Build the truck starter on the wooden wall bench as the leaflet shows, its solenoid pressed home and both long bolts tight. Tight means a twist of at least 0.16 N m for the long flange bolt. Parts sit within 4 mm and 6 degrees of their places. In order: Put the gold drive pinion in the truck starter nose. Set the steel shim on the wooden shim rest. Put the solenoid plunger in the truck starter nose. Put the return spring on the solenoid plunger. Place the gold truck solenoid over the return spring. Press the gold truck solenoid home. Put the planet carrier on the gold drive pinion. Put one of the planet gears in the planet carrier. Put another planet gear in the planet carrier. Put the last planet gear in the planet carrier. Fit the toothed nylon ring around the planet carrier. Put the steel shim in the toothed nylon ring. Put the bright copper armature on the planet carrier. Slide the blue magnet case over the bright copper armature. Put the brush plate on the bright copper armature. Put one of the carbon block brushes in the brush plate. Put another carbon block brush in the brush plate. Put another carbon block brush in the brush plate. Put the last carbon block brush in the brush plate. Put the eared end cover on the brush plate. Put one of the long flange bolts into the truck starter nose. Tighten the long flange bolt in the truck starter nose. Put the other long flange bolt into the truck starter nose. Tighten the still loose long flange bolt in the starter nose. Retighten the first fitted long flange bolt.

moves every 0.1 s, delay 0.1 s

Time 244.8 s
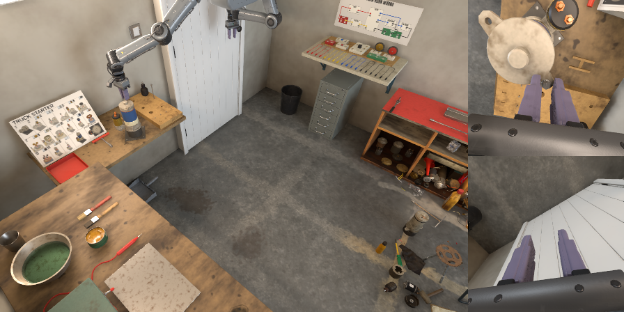C545 R500738811500600500413500451034e571683758 L337753623500600500409500541018e407659634

L499500500500448500500
L499500500500448500500e509513509
L500500500500447500500
L501500501500447500500
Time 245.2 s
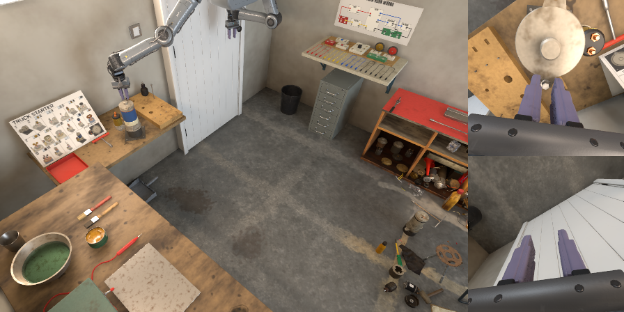C545 R500738811500600500413500451034e571683758 L336753623500600500404500473018e409663637

L499500500499448500500
L500501500500448500500
L500500500500448500500
L500500500500448500500
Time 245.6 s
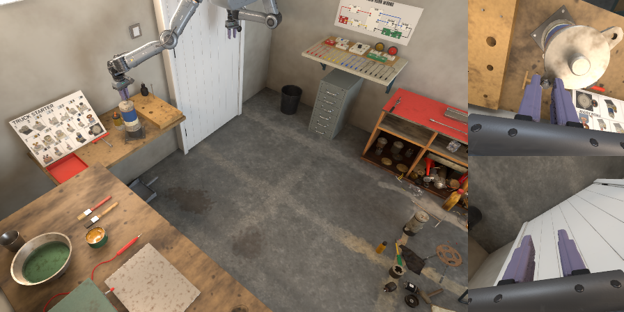C545 R500738811500600500413500451034e570683757 L337753623500600500453500412018e412669642

L500500500500447500500
L500500500499448500500
L500500500499448500500
L500500500500448501500
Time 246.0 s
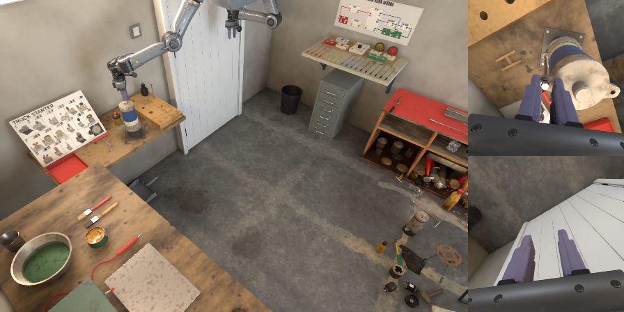C545 R500738811500600500413500451034e570683757 L337753623500600500541500409018e416676651

L500500500500452501500
L500500500500470500500
hold
L500500499499499500500
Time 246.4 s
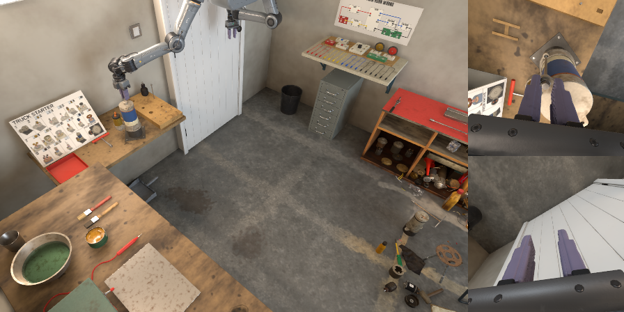C545 R500738811500600500413500451034e570683757 L337753623500600501584501446018e417678656

L500500500
hold
L500500500500501500482
hold
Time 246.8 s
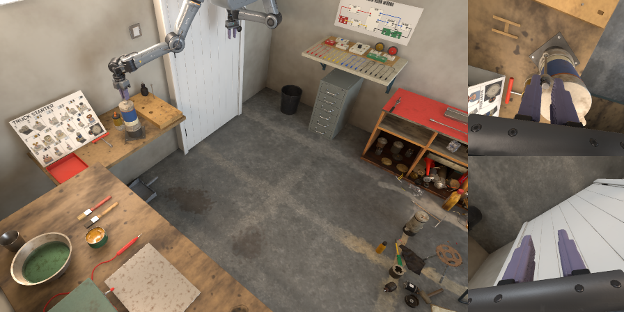C545 R500738811500600500413500451034e570683757 L337753623500600500584500446018e418678656

hold
hold
hold
hold
